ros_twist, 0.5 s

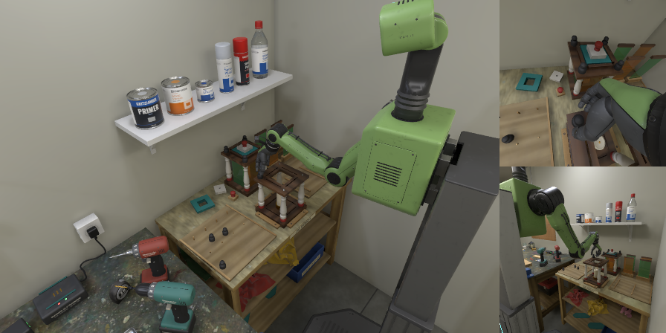R 600 -174 239, -4 40 -91, 70 -64 -31, 41, tips 15 19 124, 24 75 126, 6 75 125, -10 40 66. Base. Camera -51 728 1067, 50 -64 -58, -81 -59 -5

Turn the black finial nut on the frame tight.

twist: {linear: {x: -0.002, y: 0.009, z: -0.016}, angular: {x: -0.64, y: -0.24, z: 1.29}}
gripper: {position: 0.041}
thumb: {thumb_x: 0.000, thumb_y: 0.000, thumb_z: 0.000}
index: {index_x: 0.000, index_y: 0.000, index_z: 0.000}
middle: {middle_x: 0.000, middle_y: 0.000, middle_z: 0.000}
ring: {ring_x: 0.000, ring_y: 0.000, ring_z: 0.000}
cmd_vel: {linear: {x: 0.000, y: 0.000}, angular: {z: 0.000}}
